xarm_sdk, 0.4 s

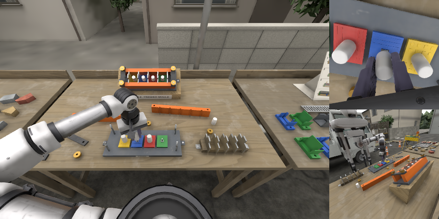R 584 131 65, 0 0 -100, -42 91 0, 22. Base. Head 0 45. Camera 251 0 573, 71 0 -71, 0 -100 0
arm.set_servo_cartesian([583.7, 131.1, 64.5, 179.9, 0.0, -155.1])
arm.set_gripper_position(173)
base.move(0.0, 0.0, 0.0)
head.move(0.0, 45.0)

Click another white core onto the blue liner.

arm.set_servo_cartesian([584.1, 131.2, 50.5, 179.9, 0.0, -155.1])
arm.set_gripper_position(2)
base.move(0.0, 0.1, 0.0)
